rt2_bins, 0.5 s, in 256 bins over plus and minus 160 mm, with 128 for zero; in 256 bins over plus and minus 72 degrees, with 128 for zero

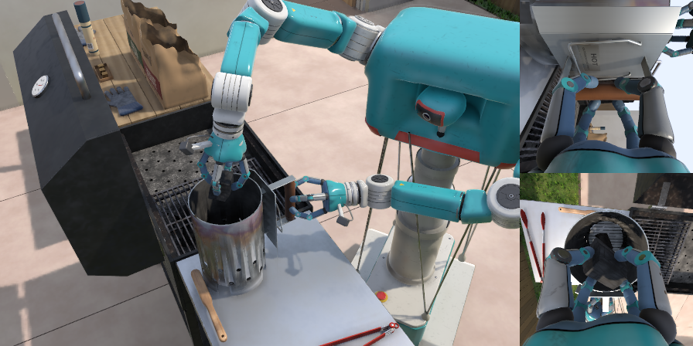R 606 -353 306, 17 -11 -98, -95 -26 -14, 46, tips 0 -31 123, 24 0 123, 0 28 123, -26 0 123. L 454 -259 158, 55 -83 0, 59 39 71, 33, tips 0 25 122, 25 0 123, 0 -22 122, -22 0 122. Camera 1213 116 1016, -63 -39 -67, -49 87 -5

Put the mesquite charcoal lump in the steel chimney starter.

0 127 127 84 128 127 128 192 128 128 128 128 128 128 127 128 128 128 128 128 128 128 128 128 128 128 219 128 128 128 128 127 128 128 128 128 128 128 128
